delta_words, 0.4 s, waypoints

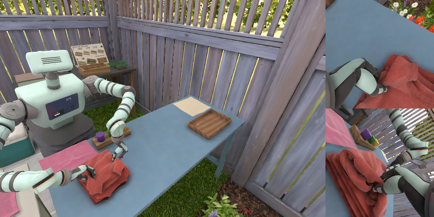R -318 699 468, 35 93 10, 47 -27 84, 3, tips 16 37 105, 19 53 105, 3 52 105. L -213 697 577, -41 76 -50, -63 -63 -44, 4, tips 8 -21 104, 17 -36 103, 3 -39 105. Base. Camera 775, 2 53 85, 100 -4 0

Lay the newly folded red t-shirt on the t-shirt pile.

R right 1 down 8 near 1 tipaway 6 tipleft 6 close 3t500528486i498481492m500491496 L right 2 down 9 near 1 tipaway 3 ccw 2 tipleft 3 close 4t508467487i497515491m502511494 B500500500
